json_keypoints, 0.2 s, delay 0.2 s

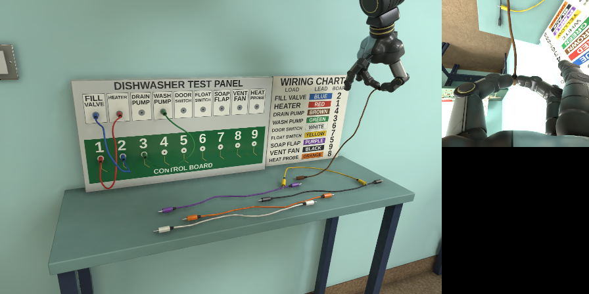R 510 -370 317, 5 -48 -88, 99 -10 11, 5, tips 0 -16 159, 30 93 177, 0 12 161, -30 93 177. Camera 118 626 450, 70 -62 -34, -66 -75 3
{"arm": {"points": [504.5, -312.8, 422.3, 497.9, -368.8, 315.7, 522.5, -371.3, 318.4], "thumb": [0.0, -16.4, 158.6], "index": [30.3, 93.2, 176.9], "middle": [0.0, 11.8, 161.0], "ring": [-30.3, 92.8, 176.8]}}

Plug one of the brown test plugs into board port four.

{"arm": {"points": [504.7, -312.7, 422.2, 500.5, -368.9, 315.8, 520.3, -370.9, 318.0], "thumb": [0.0, -6.8, 153.0], "index": [30.3, 93.8, 176.9], "middle": [0.0, -2.2, 152.9], "ring": [-30.3, 93.4, 176.8]}}
